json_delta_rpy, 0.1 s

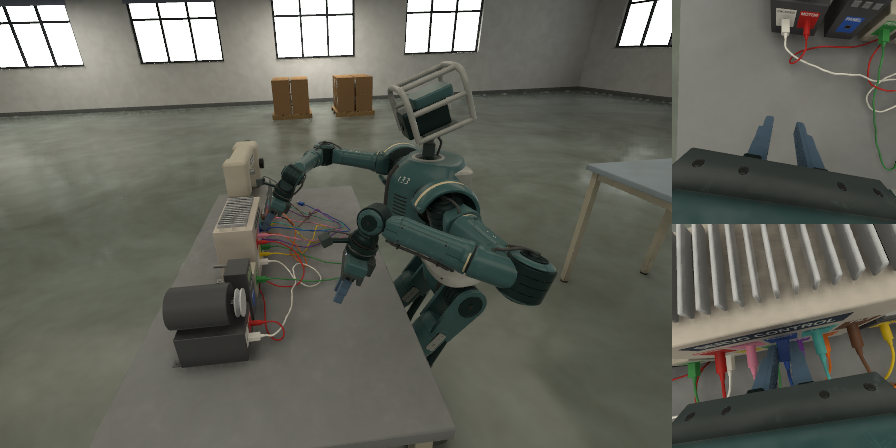R 563 -88 130, 54 -1 -84, 1 -100 1, 17. L 353 369 160, 37 -7 -92, -18 -98 0, 29. Base. Camera 417 1031 672, -8 -89 -45, -99 11 -3

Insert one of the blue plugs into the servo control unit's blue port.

{"right": {"grip": 0.00}}
